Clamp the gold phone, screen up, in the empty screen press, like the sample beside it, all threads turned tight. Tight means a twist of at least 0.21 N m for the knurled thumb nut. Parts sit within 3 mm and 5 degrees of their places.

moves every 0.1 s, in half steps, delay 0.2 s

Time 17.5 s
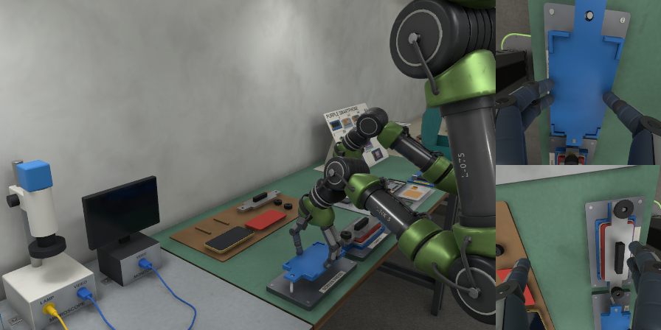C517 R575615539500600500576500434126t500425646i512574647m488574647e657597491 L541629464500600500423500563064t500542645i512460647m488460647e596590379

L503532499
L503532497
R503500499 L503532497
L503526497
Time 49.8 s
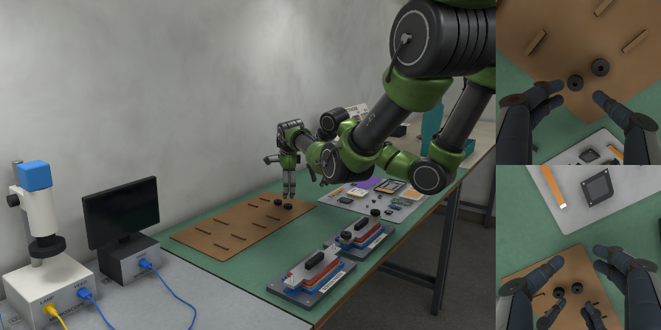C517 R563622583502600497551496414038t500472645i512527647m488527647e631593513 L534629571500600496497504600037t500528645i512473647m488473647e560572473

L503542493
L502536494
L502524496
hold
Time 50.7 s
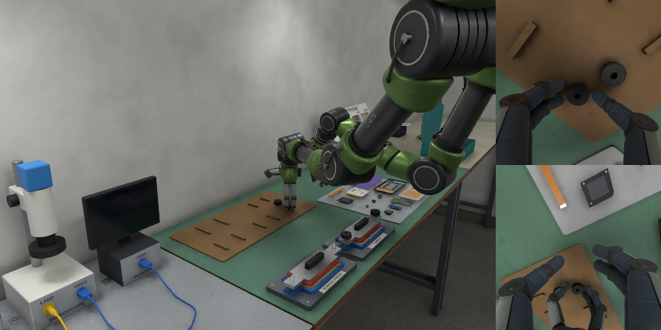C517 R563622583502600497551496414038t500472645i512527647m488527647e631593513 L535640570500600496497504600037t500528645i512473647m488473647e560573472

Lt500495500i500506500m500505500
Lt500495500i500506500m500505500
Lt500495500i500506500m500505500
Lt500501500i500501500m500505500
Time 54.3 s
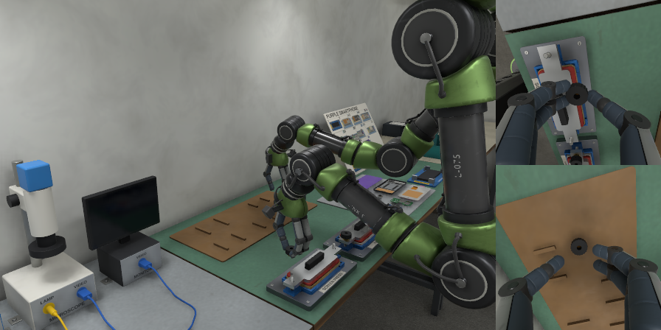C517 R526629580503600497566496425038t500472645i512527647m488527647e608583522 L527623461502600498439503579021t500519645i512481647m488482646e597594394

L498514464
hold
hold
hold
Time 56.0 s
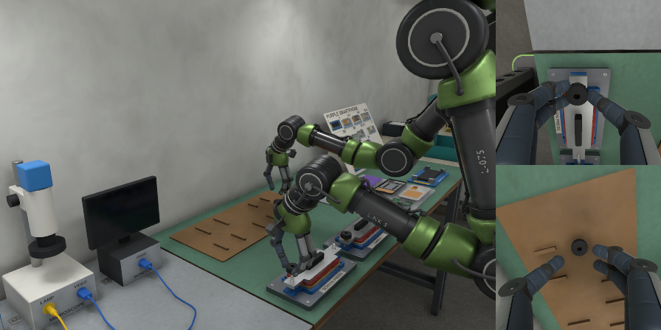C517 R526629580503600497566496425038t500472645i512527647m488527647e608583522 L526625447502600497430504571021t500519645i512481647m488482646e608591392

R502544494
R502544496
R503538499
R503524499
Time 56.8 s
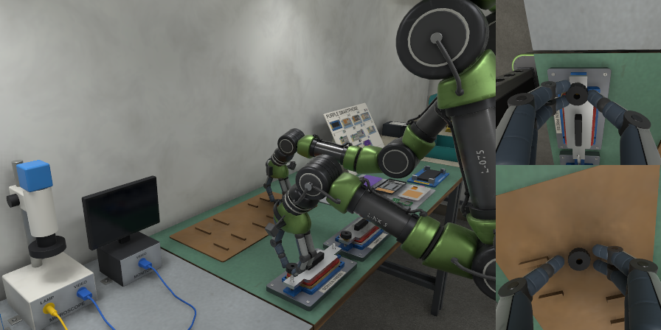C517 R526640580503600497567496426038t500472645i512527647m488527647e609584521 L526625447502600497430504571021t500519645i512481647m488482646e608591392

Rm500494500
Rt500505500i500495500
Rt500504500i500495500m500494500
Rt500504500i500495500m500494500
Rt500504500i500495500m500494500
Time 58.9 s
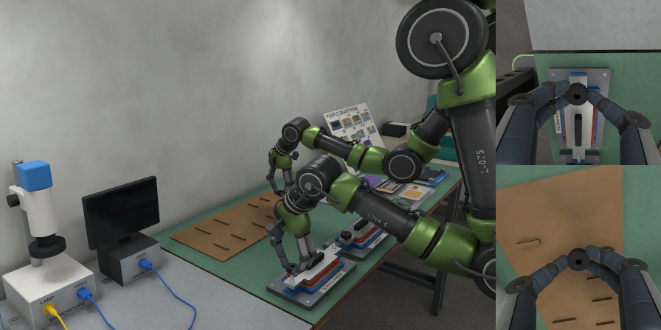C517 R529628571503600498572497430020t500480645i512517647m488517647e613587516 L526625447502600497430504571021t500519645i512481647m488482646e608591392

R544492369500470500500
R544494369500472500500
R546494370498474499500 Lt500493498i500507498m500505498
R544494369498474499500
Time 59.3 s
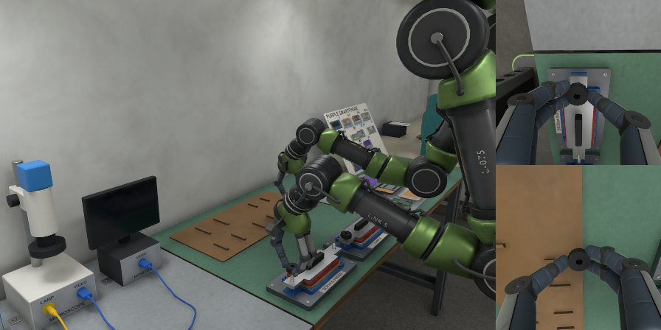C517 R536626549503600498583497444020t500480644i512517646m488517647e625593506 L526625447502600497430504571021t500519645i512481647m488482646e608591392

R544492369498472499500
R544494369498470499500
R545492372498470499500
R545494372498468499500
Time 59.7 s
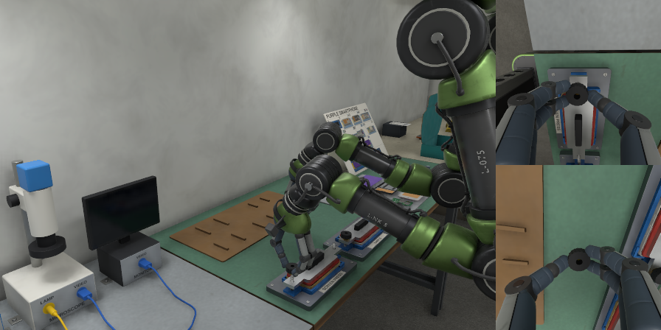C517 R543625529503600499590497456020t500480644i512517646m488517647e637596498 L526625447502600497430504571021t500520645i512481647m488482646e608591392

R545494372498468499500
R544494373498468499500
R541494383498472499500
R531502407498478499500
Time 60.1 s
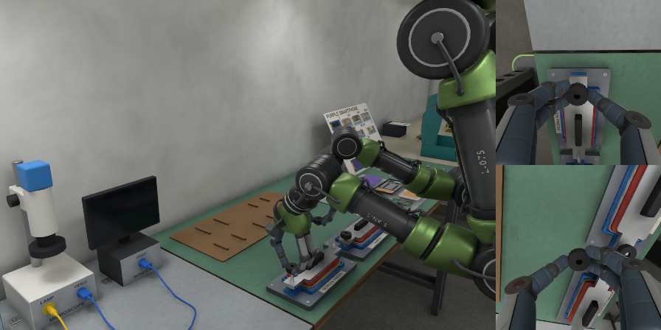C517 R551624504504600499597496475020t500480644i512517646m488517647e647597495 L526625447502600497430504571021t500520645i512481647m488482646e608591392

R523510436498486499500
R513512464
hold
hold
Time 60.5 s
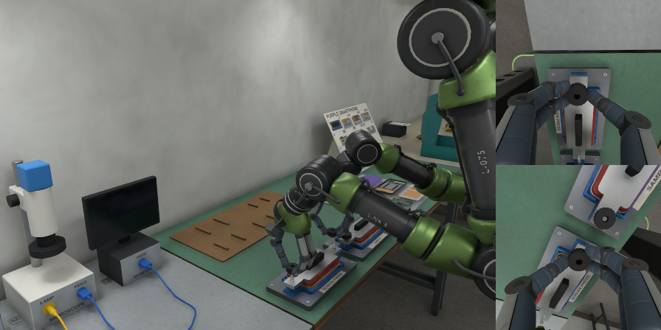C517 R557624487504600500599496489020t500480644i512517646m488517647e652597495 L526625447502600497430504571021t500520645i512481647m488482646e608591392

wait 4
R500500500
hold
hold
hold
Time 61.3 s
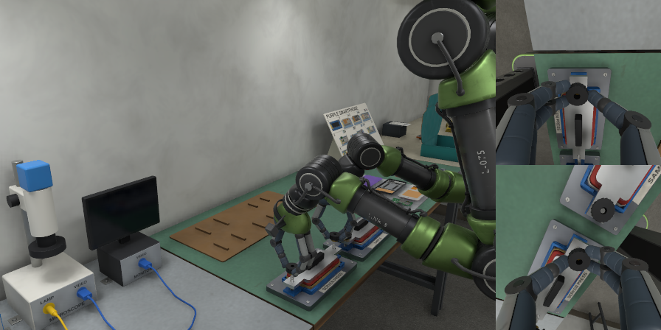C517 R557625485504600499599496490020t500480644i512517646m488517647e653597495 L526625447502600497430504571021t500520645i512481647m488482646e608591392

R502500501
Re504492502 Le502492501
Re506486500 Le504484500
Re508478501 L503502499e505476498
Re508474501 Le508472497
Re510470502 Le507466499
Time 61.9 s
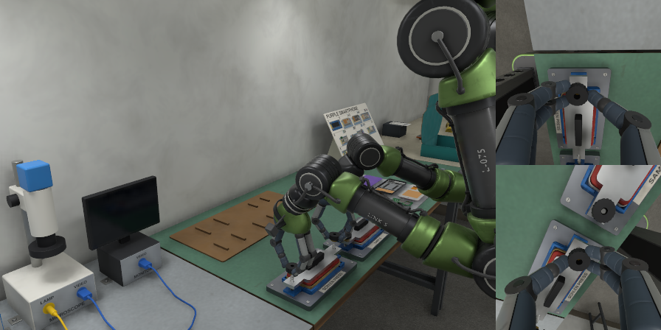C517 R557625485504600499599496490020t500480644i512517646m488517647e653596495 L526625447502600497430504571021t500520645i512481647m488482646e608590392

Re510466502 L500500500e505464498
Re510460502 Le505458498
R500500500e510456502 Le505454498
Re510452502 Le506450496
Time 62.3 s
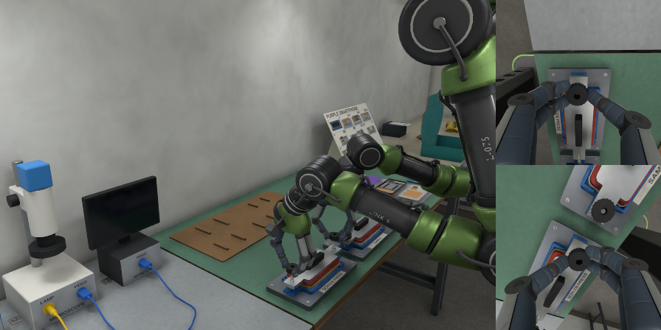C517 R557625485504600499599495490020t500480644i512517646m488517647e655592495 L526625447502600497430504571021t500520645i512481647m488482646e609584392

Re510450502 Le505448498
Re510448502 Le505446498
Re510446502 Le503446499
Re508446501 Le503446499
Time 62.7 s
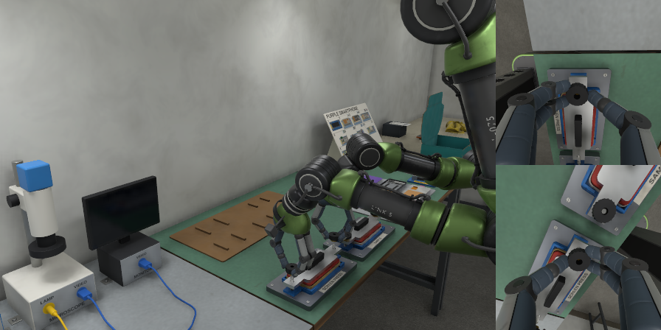C517 R557625485505600499599495490020t500480644i512517646m488517647e656584495 L526625447502600497430504571021t500520645i512481647m488482646e610576391

Re506446500 Le500448500
Re504448500 Le499448502
R503500499e504448502 Le499450502
Re502448501 Le497450503
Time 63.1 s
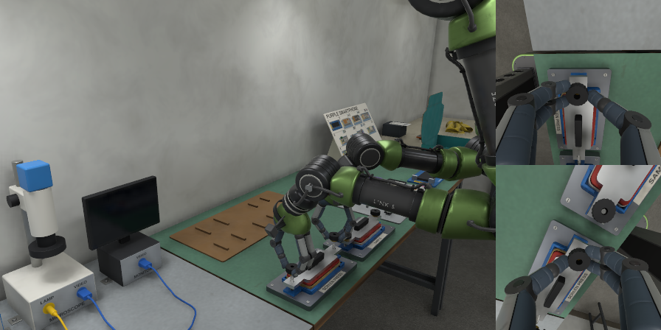C517 R557625485504600499599496490020t500480644i512517646m488517647e658575495 L526625447502600497430504571021t500520645i512481647m488482646e610567391

Re500448500 Le497450503
Re498448499 Le496450505
Re498448499 Le494450504
Re496448500 L503498499e494450504
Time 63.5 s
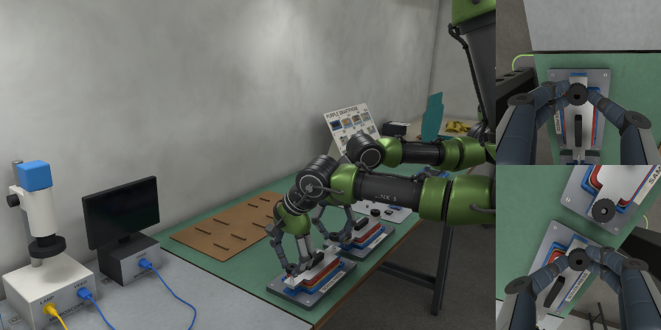C517 R557625485504600499599495490020t500480644i512517646m488517647e658566495 L526625447502600497430504571021t500520645i512481647m488482646e610558391

Re494448500 Le493452506
Re494448500 Le491452505
Re494454500 Le491458507
Re494460500 Le491464505
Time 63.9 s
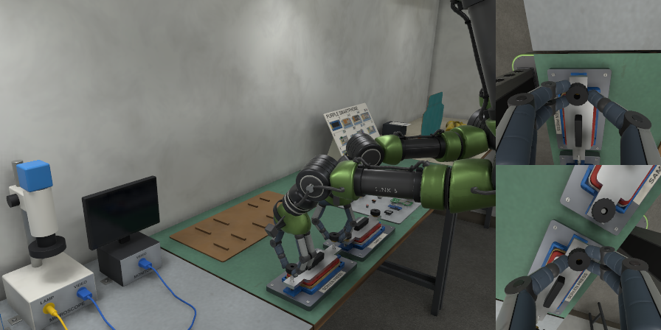C517 R557625485505600499599495490020t500480644i512517646m488517647e657557495 L526625447502600497430504571021t500520645i512481647m488482646e609550392

Re494468500 Le493472506
Re496474500 Le494476504
R502496501 L502496501
Re498486499 Le497486503
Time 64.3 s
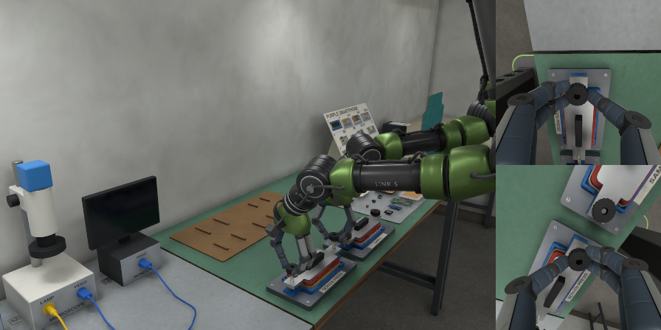C517 R557625485504600499599496490020t500480644i512517646m488517647e656549495 L526625447502600497430504572021t500520645i512481647m488482646e607543393

hold
hold
hold
R501498498
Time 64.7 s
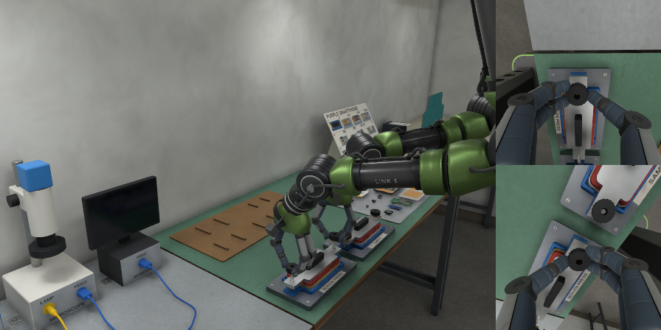C517 R557625485504600499599496490020t500480644i512517646m488517647e655547495 L526625447502600497430504572021t500520645i512481647m488482646e606541393

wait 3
R501502498502500501500 L503502499
R501506498 L503504499501502498500
R501508498 L503506499
R503508499 L500506500
R502508501 L500508500
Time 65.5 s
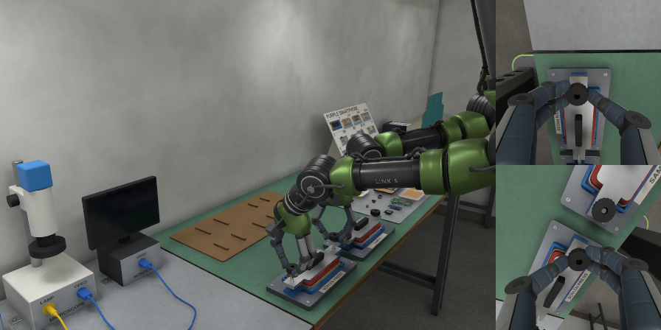C517 R557625485504600500599496490020t500480644i512517646m488517647e655546495 L526625447502600497430504572021t500520645i512481647m488482646e606541393

R502508501 L500508500
R500508500 L502508501
R501506498 L502506501
R501506498 L502506501
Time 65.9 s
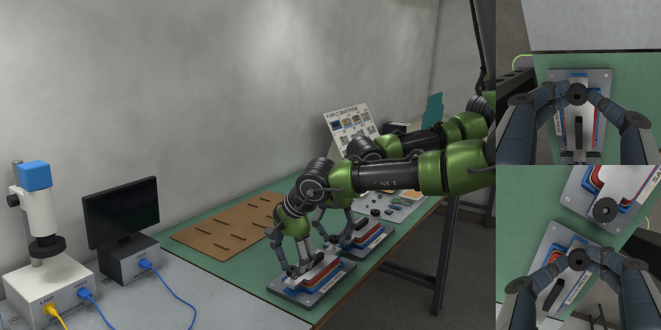C517 R557627485504600500599496490020t500480644i512517646m488517647e655546495 L526627447503600497431504572021t500520645i512481647m488482646e606541394

R503506499 L501506498
hold
R502502501
hold
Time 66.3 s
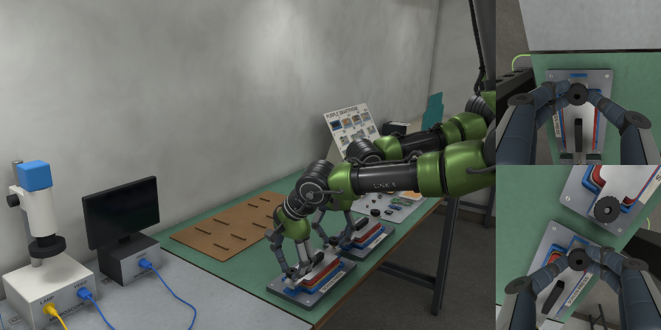C517 R557628485504600500599496490020t500480644i512517646m488517647e654546495 L526628447503600497431504572021t500520645i512481647m488482646e605541394

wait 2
R501502498 L502502501
R501504498500504500500t500509498i500491497 L503506499500506500500
R502506501500532500500 L503506499498532499500
R502506501500562500500 L503504499500560500500
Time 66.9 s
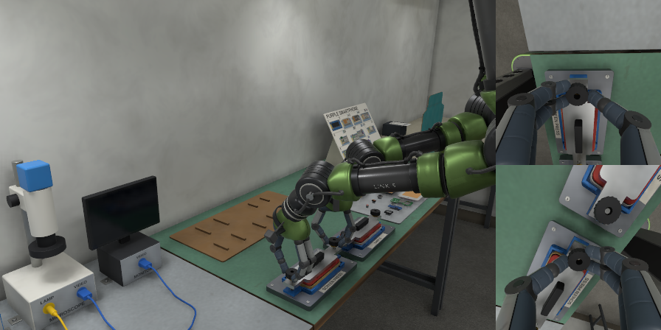C517 R557629485504600500599496490020t500480644i512517646m488517647e654546495 L526629447503600497431504572021t500520645i512481647m488482646e605541394

R502504501500586500500 L504502500500586500500i500508497m500504499
R502504501500608500500 L504502500500608500500t500490497i500509497m500505499
R502502501502626501500 L504502500500628500500t500489496
R502502501502638501500 L504500500500640500500t500488496i500509497m500505499
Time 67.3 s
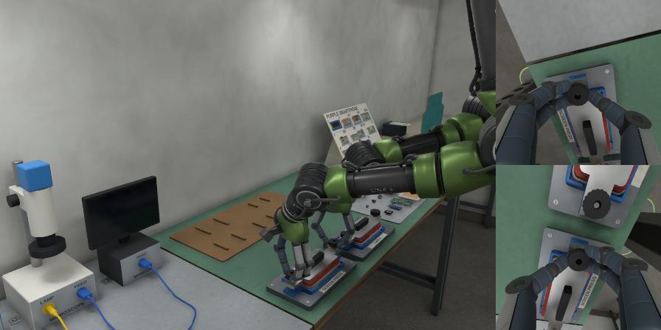C517 R557630485504600498593495463020t500480645i512517646m488517646e652547495 L526630447502600496454505589021t500521645i512482647m488483646e605542397

R502502501503642499500 L503500499498644499500
R502502501503644499500 L503500497498644499500t500489497
R502502501501644498500 L503500497496644498500i500510497
R502502501501644498500 L503500497496644500500
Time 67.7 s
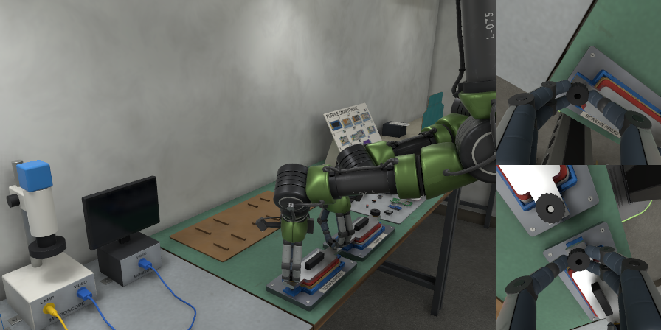C517 R557630485501600496540495409019t500480645i512517646m488517646e643546492 L527630447498600495529506595020t500520645i512482647m488483646e598544403

R502502501501644498500 L503500497497644503500
R502502501499644497500 L502500496497644503500
R503502499499644497500 L502500496497644503500
R503502499499644497500 L502500496497644501500
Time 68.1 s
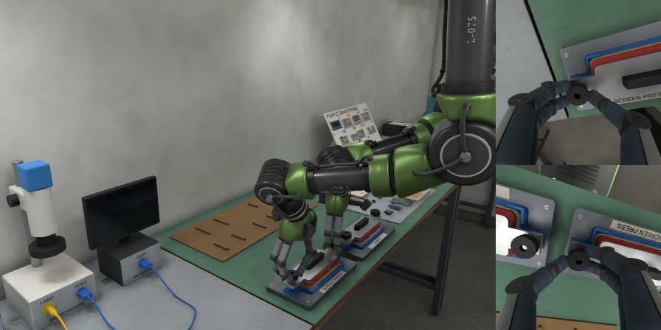C517 R557630485497600496458495410019t500480645i512517646m488516646e630544490 L527630447492600497591508541020t500520645i512482647m488483646e589546406

R503502499499644497500 L500500496499644502500
R503502499499644497500 L500500496498644499500
R503502499498644499500 L499500497498644499500
R503502499498646499500 L498500499496644500500
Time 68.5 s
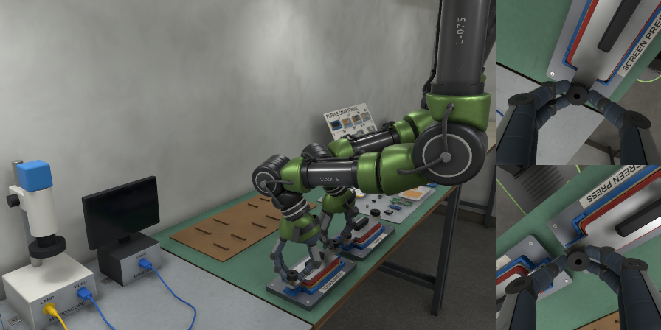C517 R557630485495600499404495472019t500480645i512517646m488516646e623542491 L527630447491599504590510458020t500519645i512481647m488482646e585546407

R503502499497646501500 L498500499496644500500
R503502499497646501500 L500500500496644500500
R503502497497644501500 L500500500493644501500
R502502496497644501500 L499500502495644502500
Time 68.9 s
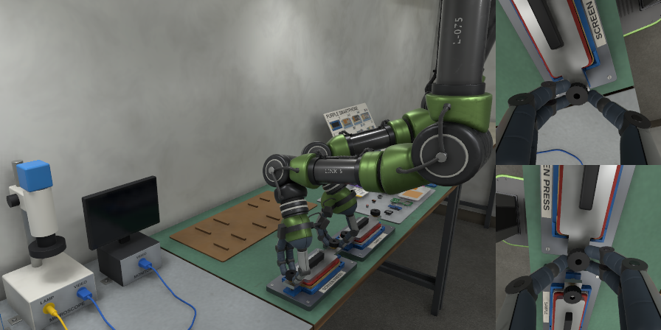C517 R558630485496600503411495545019t500480645i512516646m488516646e626543494 L526630446496600509538510408020t500519645i512481647m488482647e585546405

R501502498497646501500 L501502503495644502500
R501502498497646503500 L501502503497644503500
R501502498498644504500 L502500501498642504500
R501502498498642504500 L504500502500642504500
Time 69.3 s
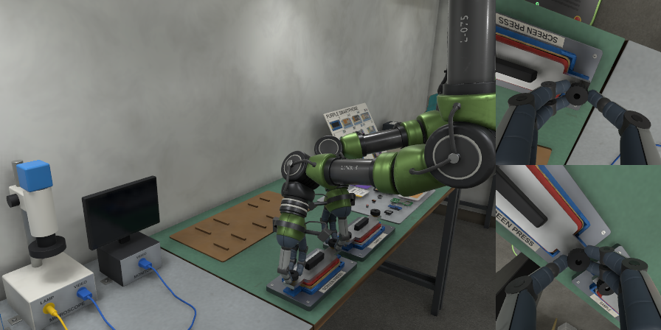C517 R558630485500600505485495599019t500480645i512516646m488516646e637546495 L526630447504600505446506416020t500519645i512481647m488482646e589545399

R501502498499638502500m500493498 L504502502501638503500
R500502500498624504500 L504502502503622503500
R501502498500608504500 L504500500504604502500
R500502500500594504500 L504500500504592502500
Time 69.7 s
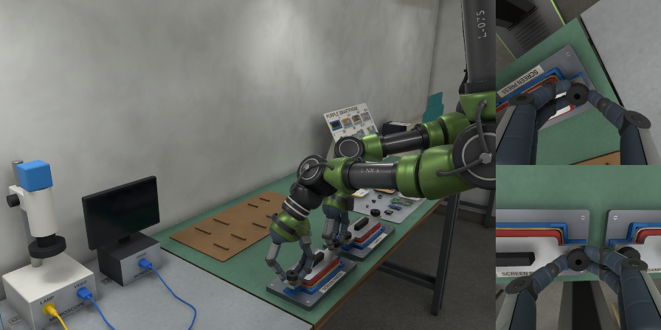C517 R557630485504600504564495577019t500480645i512516646m488516646e649547494 L526630447505600500401505485020t500520645i512482647m488483646e596543392

R498502499500570504500 L503500499502570501500
R498502499499542502500 L503500499502540501500
L503500499502516501500
hold
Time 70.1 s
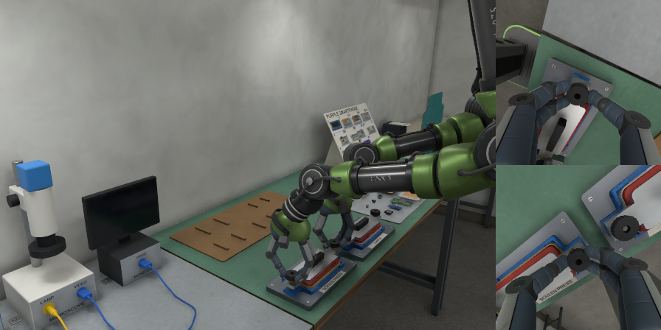C517 R557630485504600502594496533019t500480645i512516646m488516646e654547495 L526630447505600498407505536020t500520645i512482647m488483646e602541392

R501502498
hold
R501500498502498501500t500507497i500494498m500495498 Lt500493498i500507498m500504499
R500498500502494501500t500502500i500498500m500498500 L503500499503494499500t500498499i500502499m500501499
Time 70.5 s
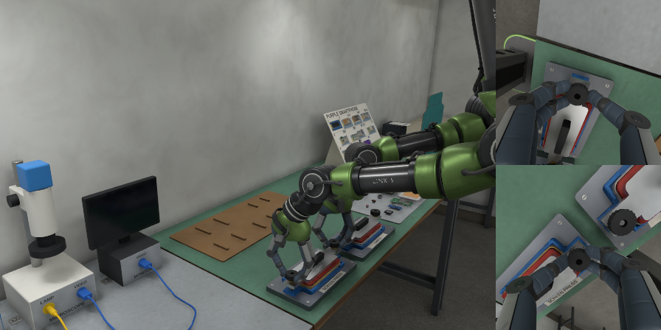C517 R557630485504600501598496521019t500480645i512517646m488517647e654547495 L526630447503600498412504548020t500520645i512482647m488483646e603541392

R502496501500484500500t500499500i500501500m500501500 L503498499503484499500t500501500i500499500m500499500
R502496501500460500500t500498500i500502500m500502500 L503500497501458498500t500502500i500498500m500498500
R502498501500436500500t500497500i500503500m500503500 L503500497501434498500t500503500i500496500m500497500
R500498500500416500500t500496500i500505500m500505500 L501500498500414500500t500504500i500494500m500495500
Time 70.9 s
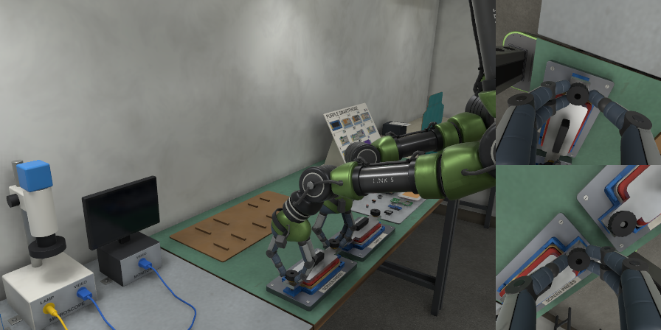C517 R557630485504600501596496527022t500479646i512518647m488518647e654547495 L526630447504600498410504543023t500522646i512481647m488482646e603541392

R501498498499396502500t500494500i500506500m500507500 L501498498500394500500t500505500m500494500
R501498498499376502500 L498498499499376502500
R499498497497362501500t500499500m500503500 L498498499500362500500t500501500
R501500498497356501500 L498498499500358500500
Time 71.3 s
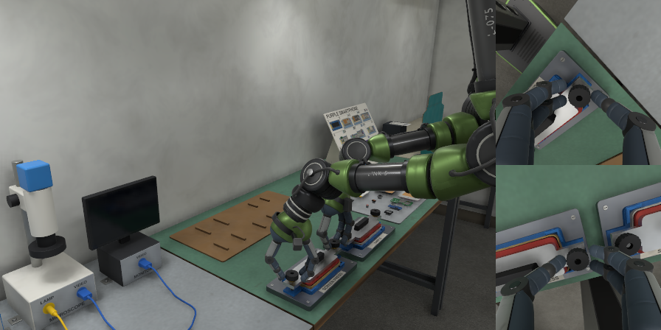C517 R558630485503600504571495571033t500473646i512523647m488524647e651547494 L527630447506600501400506492034t500527646i512476647m488477646e599542391

R500498500497356501500 L500498500501356498500
R501498498498356499500 L502498501501356498500
R503498499500356500500 L504500500503356497500
R503498499501356498500 L504498500505356498500
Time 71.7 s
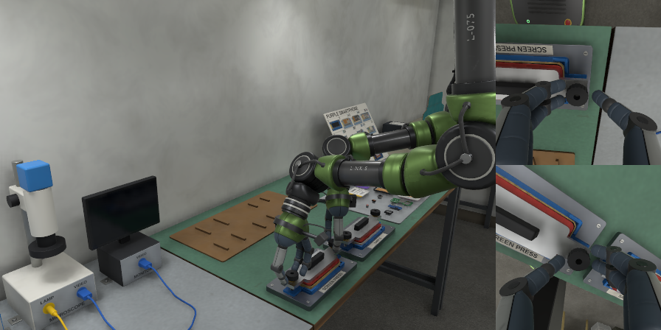C517 R557630485499600504494496600035t500473645i512525647m488525647e641546495 L526630447503600506440506421035t500527646i512475647m488475646e591545396

R504498500501356498500 L504498500505356498500
R504498502501356498500 L504498500504356500500
R504500502501356498500 L503498499503356499500
R502500501501356498500 L503498499501356498500
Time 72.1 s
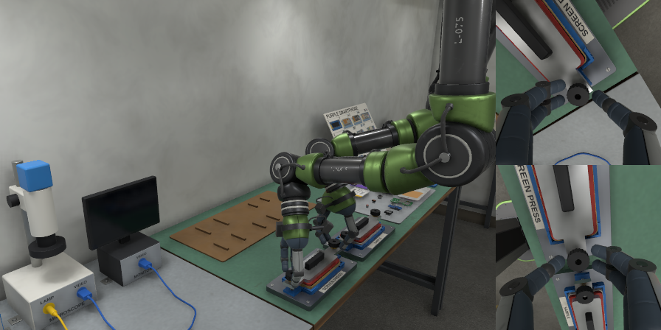C517 R558630485496600502421495561035t500473645i512525647m488525647e628544495 L526630447497600509521510403035t500527646i512475647m488475646e586546403

R503498499501356498500 L503498499501356498500
R503498499501356498500 L504500500499356497500
R504498500500356500500 L504498502499356497500
R504498502500356500500 L504498502500356496500
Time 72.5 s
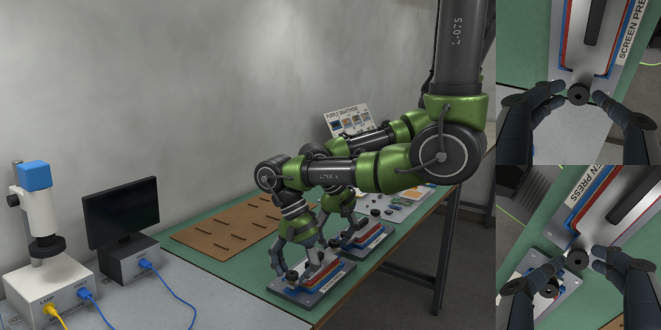C517 R557630485496600499402496480035t500473645i512525647m488525647e623542492 L526630447491599505587510452035t500527646i512475647m488475646e584546406

R504498502502356501500 L504498502500356494500
R502498501502356501500 L504498502502356494500
R502500501502356501500 L501498503504356495500
R502500501502356501500 L502498501503358497500
